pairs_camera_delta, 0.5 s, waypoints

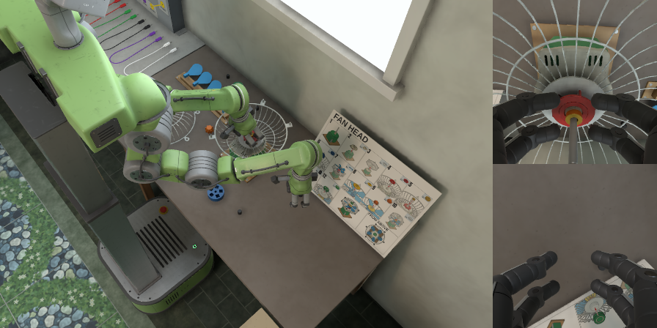R 165 107 1414, 0 53 85, -12 -84 53, 36, tips 19 -26 147, 18 26 146, -18 26 147, -18 -26 147. L 5 -98 1490, 17 38 91, -67 -63 39, 29, tips 19 23 130, 18 -22 130, -18 -22 131, -18 22 131. Base. Camera 1350, 0 -54 -84

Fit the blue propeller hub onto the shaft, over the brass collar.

R: position x=+0 y=+0 z=+0 rotation rx=-0.1 ry=+0.0 rz=+0.0 grip=+1 thumb thumb_x=+0 thumb_y=+0 thumb_z=+0 index index_x=+0 index_y=+0 index_z=+0 middle middle_x=+0 middle_y=+0 middle_z=+0 ring ring_x=+0 ring_y=+1 ring_z=+0 | L: position x=+0 y=-8 z=-14 grip=+1 thumb thumb_x=+0 thumb_y=+0 thumb_z=+1 index index_x=+0 index_y=-1 index_z=+1 middle middle_x=+0 middle_y=-1 middle_z=+1 ring ring_x=+0 ring_y=+1 ring_z=+1 | base forward=+0 left=+0 turn_left=+0.0
